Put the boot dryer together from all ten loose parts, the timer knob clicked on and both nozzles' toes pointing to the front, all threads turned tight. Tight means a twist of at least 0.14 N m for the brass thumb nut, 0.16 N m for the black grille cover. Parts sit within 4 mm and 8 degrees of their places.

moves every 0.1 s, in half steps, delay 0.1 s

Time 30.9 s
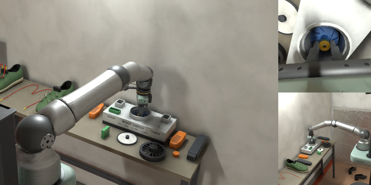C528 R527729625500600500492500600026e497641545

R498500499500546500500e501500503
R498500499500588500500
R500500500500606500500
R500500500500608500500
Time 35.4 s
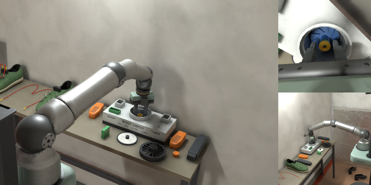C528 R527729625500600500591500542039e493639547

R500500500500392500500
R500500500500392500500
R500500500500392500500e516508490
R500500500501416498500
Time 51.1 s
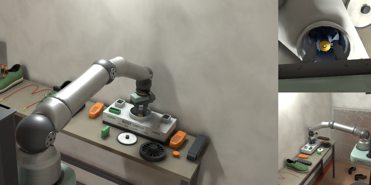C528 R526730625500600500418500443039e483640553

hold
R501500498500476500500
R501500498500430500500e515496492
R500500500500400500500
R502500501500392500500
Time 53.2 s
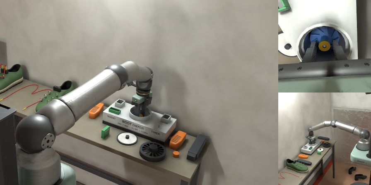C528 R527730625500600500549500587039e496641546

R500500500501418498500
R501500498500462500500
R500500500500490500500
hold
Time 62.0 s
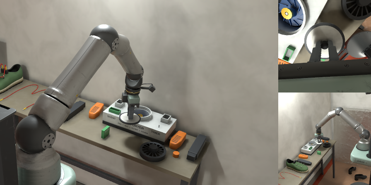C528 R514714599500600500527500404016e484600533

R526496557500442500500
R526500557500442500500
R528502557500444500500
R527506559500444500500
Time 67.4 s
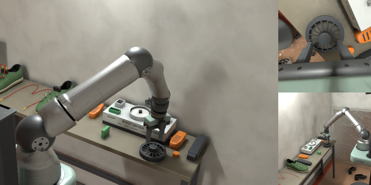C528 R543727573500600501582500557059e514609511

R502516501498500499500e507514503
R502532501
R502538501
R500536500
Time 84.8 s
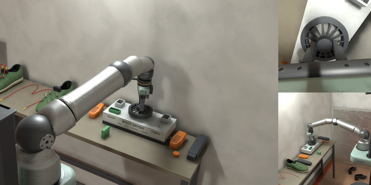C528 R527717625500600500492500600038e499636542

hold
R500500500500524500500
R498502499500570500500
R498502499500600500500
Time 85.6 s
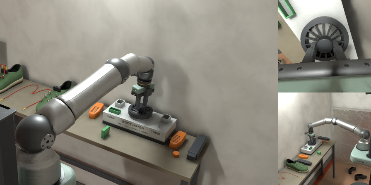C528 R527717625500600500578500562038e496634544

R499502502500610500500
R499502502500610500500
R499502502500608500500
R499502502500608500500
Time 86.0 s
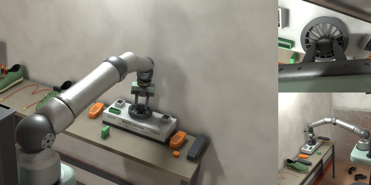C528 R527717625500600500599500483038e494632545

R499502502500608500500
R499502502500608500500
R500502500500608500500
R500502500500608500500
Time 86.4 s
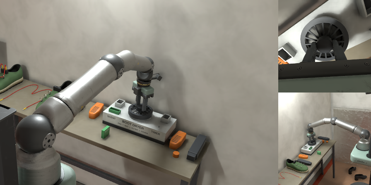C528 R526718625500600500554500416038e491631547

R500502500500610500500
R500502500500610500500
R500502500500608500500
R500502500500598500500
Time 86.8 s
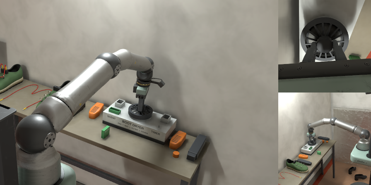C528 R526718625500600500473500404038e487631549

R500502500500582500500
R500502500500566500500
R500502500500552500500
R500502500500540500500
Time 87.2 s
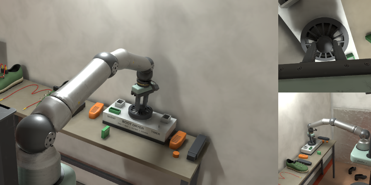C528 R526718625500600500424500435038e485631550

R500500500500530500500
R500500500500520500500
hold
hold
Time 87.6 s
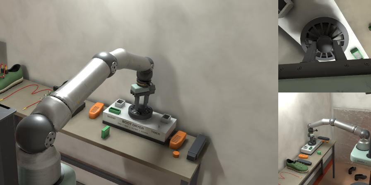C528 R526718626500600500414500449038e484631550

R501500498500504500513
Re506498496
hold
R500500500
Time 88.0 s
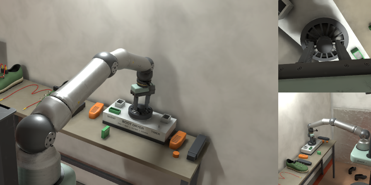C528 R527718625500600500413500450051e484631550

R499496502
R500474500
R505454494
R527464466500498500500
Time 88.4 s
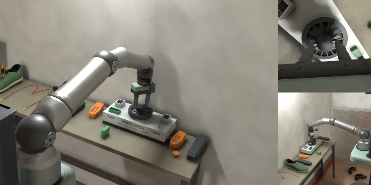C528 R527714625500600500413500451051e484630550

R551488438500494500500
R563504423500492500500
R562514421500490500500
R562522421500490500500
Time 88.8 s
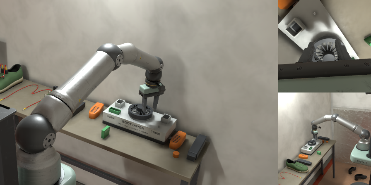C528 R538712612500600500415500447051e489620544

R563526423500490500500
R563528423500490500500
R561530423500490500500
R560530424500488500500
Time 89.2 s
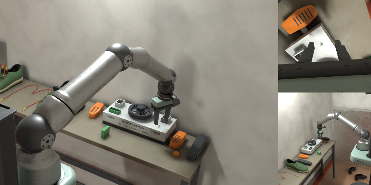C528 R552718594500600500420500440051e497616536

R559532426500490500500
R558536428498492499500e547516465
R553538434498492499500e544520468
R540536453500494500500e530520479
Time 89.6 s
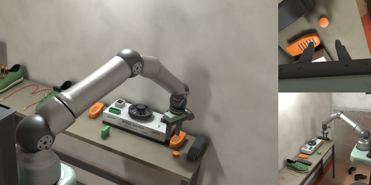C528 R565725578500600500425500434051e506618528

R525530470
R511518485
hold
hold
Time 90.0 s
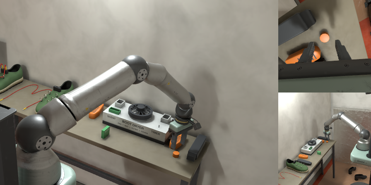C528 R570731572500600500426500433051e511622525

hold
hold
R500520500500498500497
R500538500500498500497
R500546500
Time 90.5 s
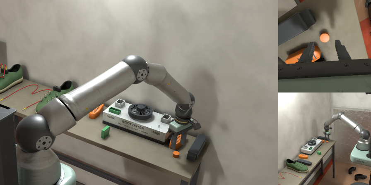C528 R570732572500600500426500432048e512623525

R500542500
R500538500
R499532502
R500520500
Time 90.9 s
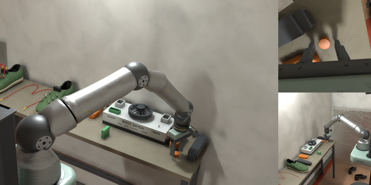C528 R570742572500600500427500432048e513629526

hold
hold
hold
R499500502499500502460
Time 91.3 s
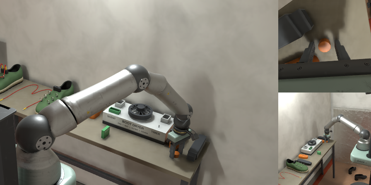C528 R570744572500600500427500432048e514631527

R500500500499500502460
R500500500500500500467
hold
R500496500500498500500
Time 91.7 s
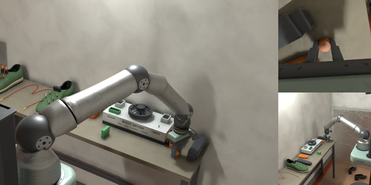C528 R570744572500600500427500432029e514631527

R500478500500492500500
R499456502500484500500
R497442505500468500500
R495440506500452500500
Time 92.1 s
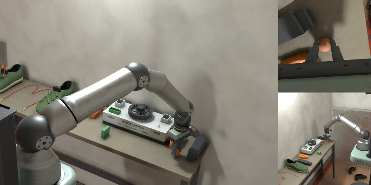C528 R570739573500600500431500427029e513627526

R492446512500444500500
R488452516500442500500
R484460524500442500500
R483466527499442502500
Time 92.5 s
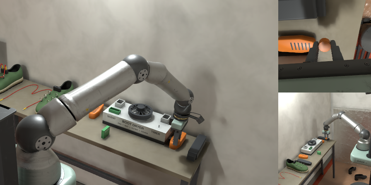C528 R568727575500600500466500406029e512620523

R480474528499442502500
R478478532500442500500
R478482534500442500500e500500500
R477488535500442500500
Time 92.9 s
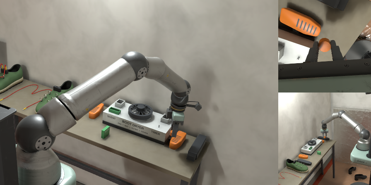C528 R563721581500600500510500401029e510618523

R477494535502442501500
R473494538502442501500
R472496540500442500500
R471500542500442500500
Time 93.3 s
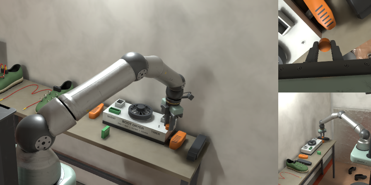C528 R558718590499600500553501415029e510619524

R471506544500444500500
R471510542500448500500
R477514535501458498500
R484518524501470498500
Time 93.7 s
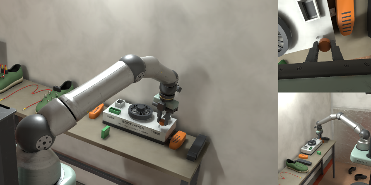C528 R551719599499600500584500445029e509623529

R492512512500484500500
hold
hold
hold
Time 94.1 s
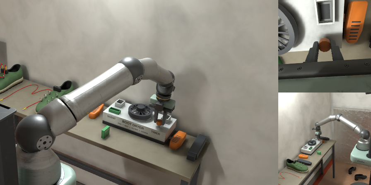C528 R549722602500600500591500458029e508626531

hold
R501504498
R501508498500502500500
R500510500
R500510500
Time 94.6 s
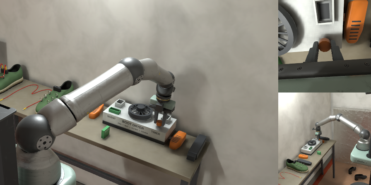C528 R549723602500600500590500457029e508626531

R500512500
R500512500
R500512500
R500512500
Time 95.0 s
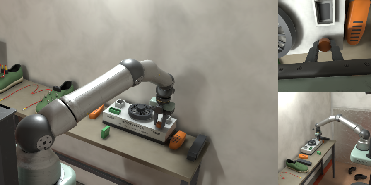C528 R549725602500600500590500457029e509628531

R500512500
R500512500
R500518500
R500522500
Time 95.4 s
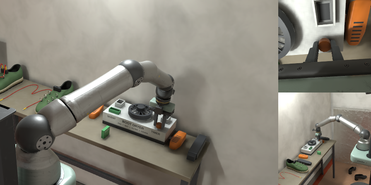C528 R549726602500600500590500457029e509629531

R500526500
R500530500
R500536500
R501504503
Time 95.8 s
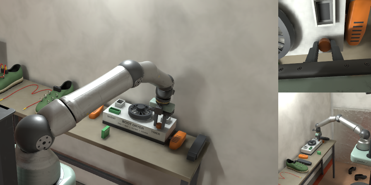C528 R549727602500600500590500457029e509629532

R502502501
hold
hold
hold
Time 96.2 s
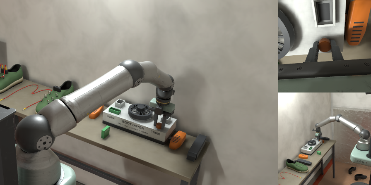C528 R549727602500600500590500457029e509629532

hold
R500500500
R500498500
hold
R500496500
hold
hold
R500500500
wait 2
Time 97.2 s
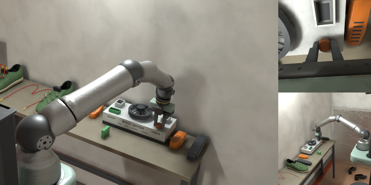C528 R549727602500600500590500457029e509629531

hold
R500500500500500500513
hold
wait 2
R498490499
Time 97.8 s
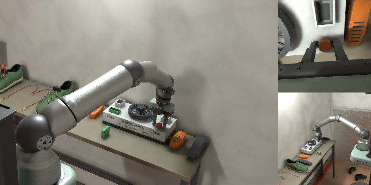C528 R549727602500600500590500457042e509629532

R496462498
R480446491
R442460477
R409480468
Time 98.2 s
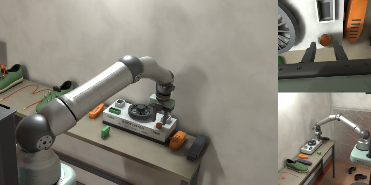C528 R547720601500600500590500457042e507622530

R395492468500502500500
R393502474
R391508482499502502500
R390510490499502502500
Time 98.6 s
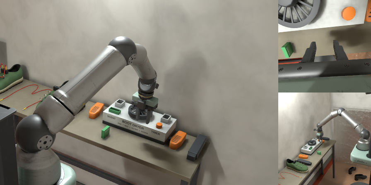C528 R526717595501600500590500456042e499605526

R390514499
R392518509500502500500e458488522
R398522520500504500500
R412526527
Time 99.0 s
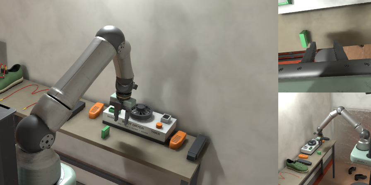C528 R501721594500600500589500455042e489599530

R439530526
R467526518
R488514507
hold
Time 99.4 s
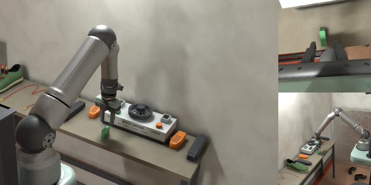C528 R487727599500600500589500454042e482602536

hold
R500500500
hold
R500506500500500500495
R500522500
R500534500499498502500
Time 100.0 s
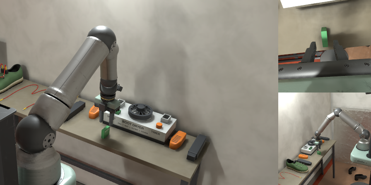C528 R487727599500600500589500454037e482603537

R500538500
R502536501
R500532500
R500524500
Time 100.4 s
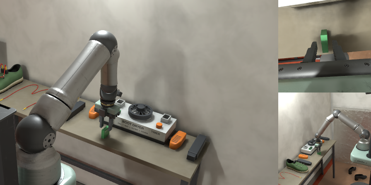C528 R487735599499600500589501455037e483608540

hold
hold
R500500500
hold
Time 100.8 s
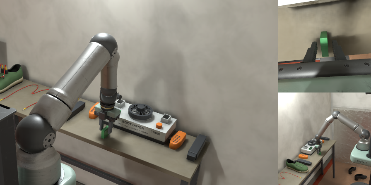C528 R487738599499600500589501455037e483610541

R500500500500500500464
hold
hold
hold
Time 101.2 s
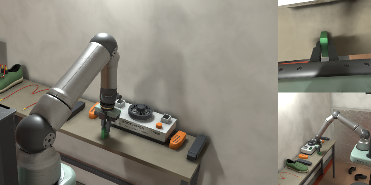C528 R487738599499600500589501455015e483610541

R499490502500502500500
R500468504500510500500
R502448510500522500500
R506442516500542500500
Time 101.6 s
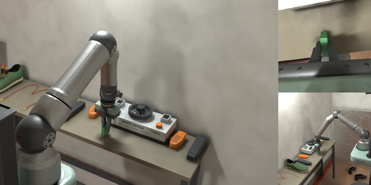C528 R487734600499600500586501449015e482608540

R508444526500556500500
R509450528498560499500
R509456528498560499500
R511462529500560500500
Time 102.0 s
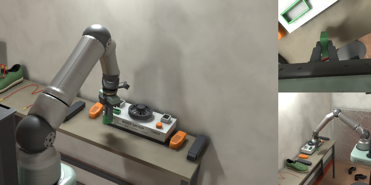C528 R488722605500600500558500419015e477603539

R510464531500560500500
R510466536500560500500e485504508
R511468538501562498500e488510512
R512474541500562500500e485516517
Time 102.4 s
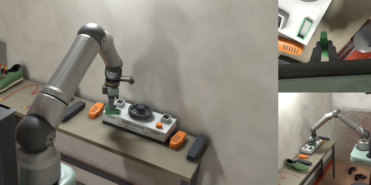C528 R491714613500600500515500401015e473603541

R514480546500560500500
R516492552500558500500
R515506549500550500500
R509524533500534500500
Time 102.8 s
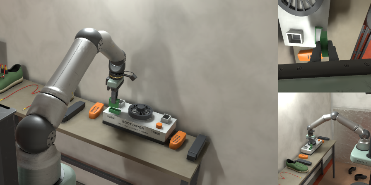C528 R494710624499600500469499405015e470609546

R506528516501518498500
R502516505503508499500
hold
hold
